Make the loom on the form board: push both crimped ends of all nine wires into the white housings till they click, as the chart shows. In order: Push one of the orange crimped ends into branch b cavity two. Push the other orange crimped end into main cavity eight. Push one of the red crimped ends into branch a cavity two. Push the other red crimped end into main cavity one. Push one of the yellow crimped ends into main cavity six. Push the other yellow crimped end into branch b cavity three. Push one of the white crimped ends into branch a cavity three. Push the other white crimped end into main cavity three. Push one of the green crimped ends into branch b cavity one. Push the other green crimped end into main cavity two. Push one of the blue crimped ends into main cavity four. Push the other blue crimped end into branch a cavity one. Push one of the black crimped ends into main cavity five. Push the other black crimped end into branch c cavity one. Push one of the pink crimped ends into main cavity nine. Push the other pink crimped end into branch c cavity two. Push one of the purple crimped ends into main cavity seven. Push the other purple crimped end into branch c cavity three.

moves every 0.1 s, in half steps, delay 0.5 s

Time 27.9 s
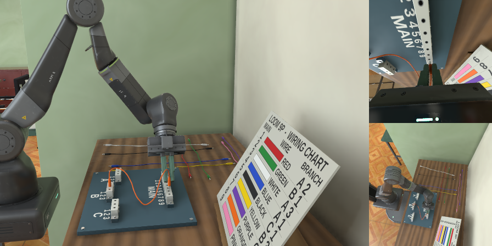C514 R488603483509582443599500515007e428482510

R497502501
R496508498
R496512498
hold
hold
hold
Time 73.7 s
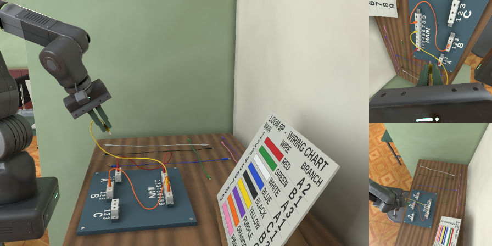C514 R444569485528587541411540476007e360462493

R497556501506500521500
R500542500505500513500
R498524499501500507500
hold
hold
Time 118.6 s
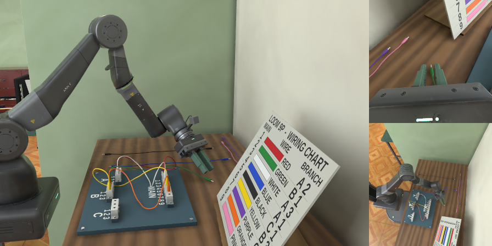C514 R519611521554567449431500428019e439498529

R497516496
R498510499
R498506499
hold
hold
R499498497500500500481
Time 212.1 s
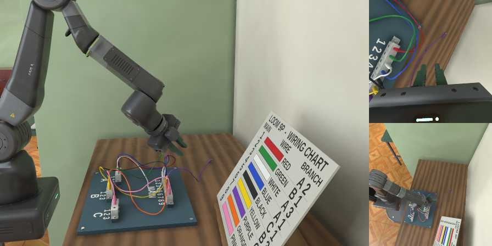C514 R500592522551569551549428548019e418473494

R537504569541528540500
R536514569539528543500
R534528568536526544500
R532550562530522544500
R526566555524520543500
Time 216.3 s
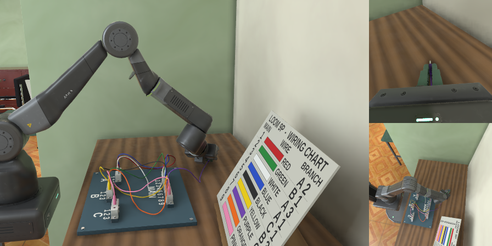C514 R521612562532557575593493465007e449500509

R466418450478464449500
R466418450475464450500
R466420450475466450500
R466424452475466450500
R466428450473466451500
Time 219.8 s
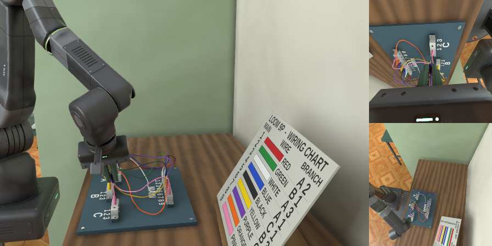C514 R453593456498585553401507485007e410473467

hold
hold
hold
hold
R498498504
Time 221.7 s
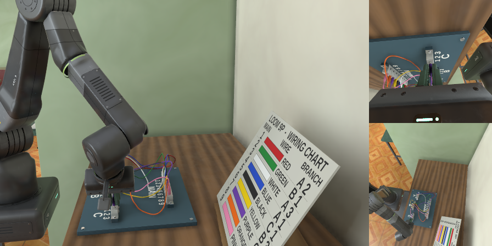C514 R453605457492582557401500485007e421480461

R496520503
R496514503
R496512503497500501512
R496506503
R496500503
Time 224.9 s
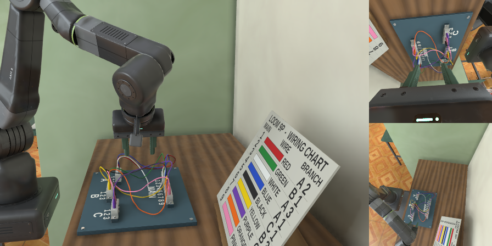C514 R472570453491582556401500485050e412473469

hold
hold
hold
hold
hold
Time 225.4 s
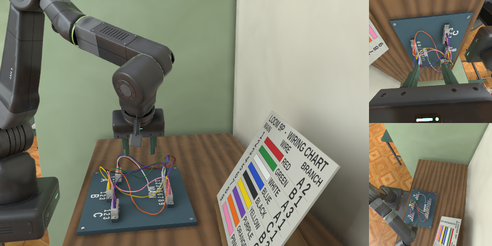C514 R472570453491582556401500485050e412473469

done
